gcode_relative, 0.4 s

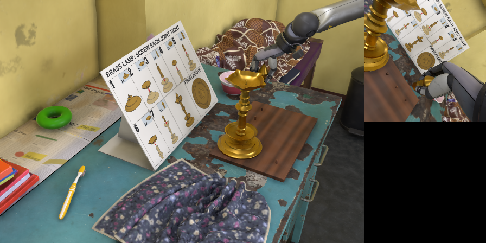R 401 -451 153, 0 0 -100, 91 -42 0, 13, tips 13 25 104, 17 49 105, 4 52 106, -10 45 102. Base. Camera 750 629 734, -8 -83 -55, -100 9 1

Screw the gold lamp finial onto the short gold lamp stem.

G91 G1 X27.7 Y44.7 Z80.0 A0.0 B0.0 C0.0 S0.0
M100 (middle) 0.3 -0.1 -1.0
